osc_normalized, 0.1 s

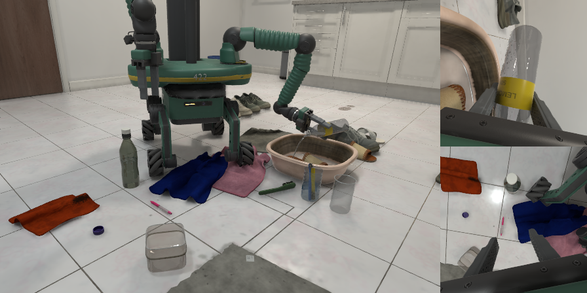R 398 -219 392, 0 1 -100, -81 59 0, 60. L 354 544 183, 85 46 -25, 34 -13 93, 56. Base. Camera 1434 -281 600, -89 27 -36, 28 96 2

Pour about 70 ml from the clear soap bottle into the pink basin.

[0.000, 0.000, 0.000, 0.000, 0.000, 0.000, -0.10, -0.001, -0.005, -0.029, -0.133, 0.007, 0.001, 0.06, 0.000, 0.000, 0.000]
